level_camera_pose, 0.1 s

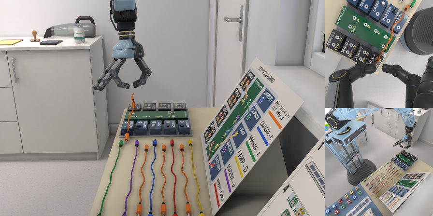R -121 353 1245, 6 98 -21, -90 -4 -44, 14, tips 0 -19 157, 30 126 156, 0 17 160, -30 126 156. Base. Camera 463, -1 33 94, 100 2 0
R470588561506598479410496456014t500500500i500500500m500500500r500500500 B500500500

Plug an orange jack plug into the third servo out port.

R470584549499598481407492464013t500500501r500499501
